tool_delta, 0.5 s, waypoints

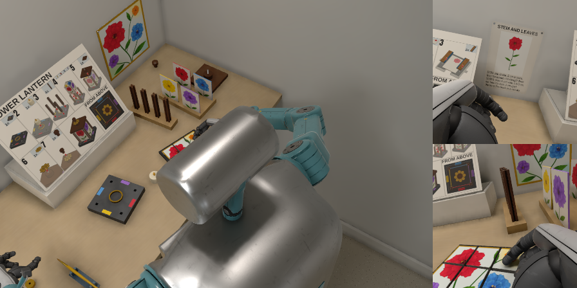R -75 1248 948, -60 61 -51, -63 3 78, 39, tips 15 9 125, 15 84 126, 7 43 74. L -536 1075 432, 17 61 77, 98 0 -21, 39, tips 15 -10 125, 15 -83 126, 6 -44 74. Base. Camera 1279, -1 80 60, 100 2 0

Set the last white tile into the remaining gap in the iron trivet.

R515494458499500499518t500488500i500512500m500500500 L500500500500500500501t500500500i500500500m500500500 B500500500
